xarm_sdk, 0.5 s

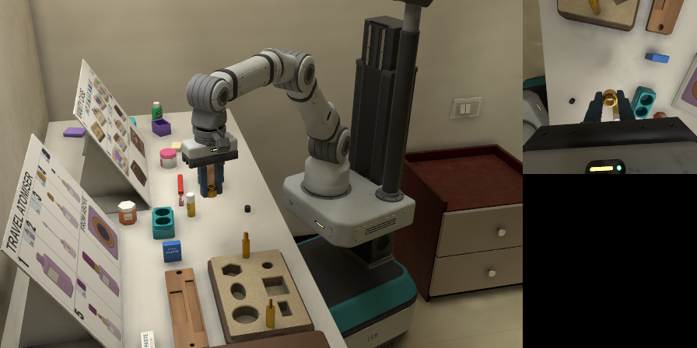R 627 285 123, 1 1 -100, 100 -8 0, 24. Camera 1155 1300 763, -48 -74 -47, -84 54 1
arm.set_servo_cartesian([626.9, 285.4, 122.9, 179.7, -0.4, 85.3])
arm.set_gripper_position(183)

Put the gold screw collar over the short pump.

arm.set_servo_cartesian([574.3, 179.1, 154.4, 179.7, 0.0, 101.6])
arm.set_gripper_position(2)
